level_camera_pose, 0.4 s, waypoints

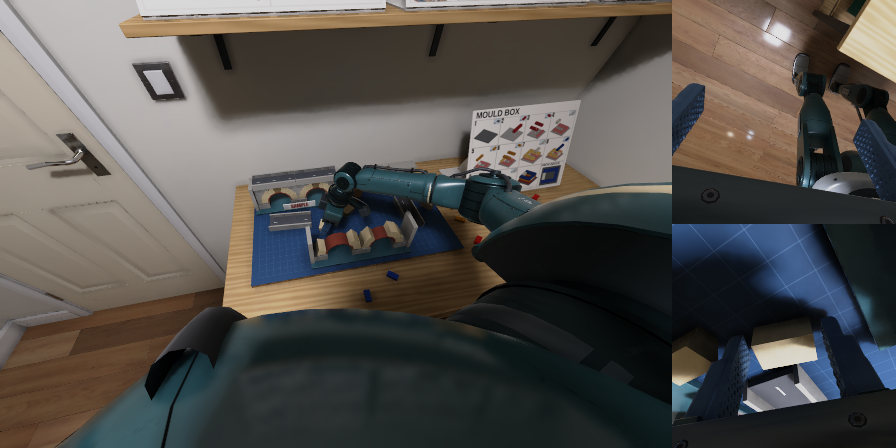R -34 557 463, -32 95 4, -13 0 -99, 53. L -390 216 32, 0 100 0, 90 0 44, 110. Base. Head -26 50. Camera 1409, 0 77 64, 100 0 0
R491639366468595504487500401053 L403554258500600500590500544110 B500500500 E500500

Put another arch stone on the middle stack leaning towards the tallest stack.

R491640366468595504486500401035 E500499
